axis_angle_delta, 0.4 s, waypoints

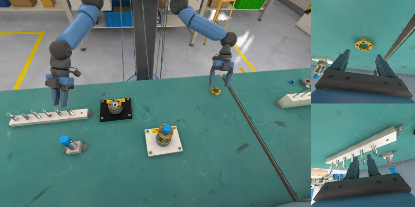R 607 -290 73, 64 -8 -77, 14 99 1, 26. L 364 464 55, 60 1 -80, -2 100 0, 78. Camera 939 123 629, -57 1 -82, -8 99 7

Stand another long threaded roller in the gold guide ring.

right position: 1.8 -0.4 -1.6; rotation: -0.51 0.34 -0.79 0.3
left position: 0.0 0.0 0.1; rotation: 0.05 -0.26 -0.96 0.5
